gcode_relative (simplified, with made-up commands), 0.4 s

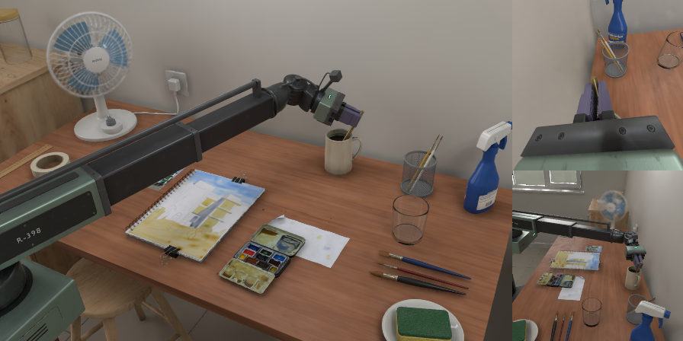R 893 -425 164, 16 -92 -36, -99 -17 0, 7. Camera -287 -833 839, 71 44 -56, 49 -87 -6

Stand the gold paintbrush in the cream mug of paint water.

G91 G1 X-0.1 Y-0.3 Z3.4 A0.0 B0.0 C0.0 S5.0
